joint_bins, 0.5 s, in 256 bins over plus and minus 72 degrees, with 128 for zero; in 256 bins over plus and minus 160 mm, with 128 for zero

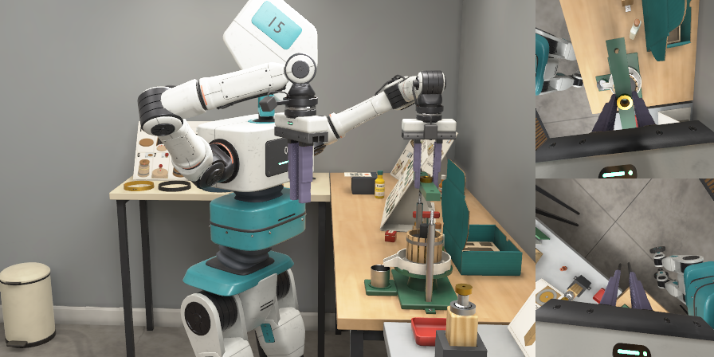R joints 149 53 -124 93 -57 105 -33, 410 -330 352, 0 -1 -100, -93 38 -1, 22. L joints 121 29 -100 83 -63 99 -4, 480 145 295, 0 0 -100, 85 53 0, 34. Torso joints 384. Base. Camera 1139 -1391 679, -59 77 -22, 80 61 -1

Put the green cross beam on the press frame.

128 128 128 128 128 128 128 44 126 126 127 128 127 126 129 1 128 128 128 128
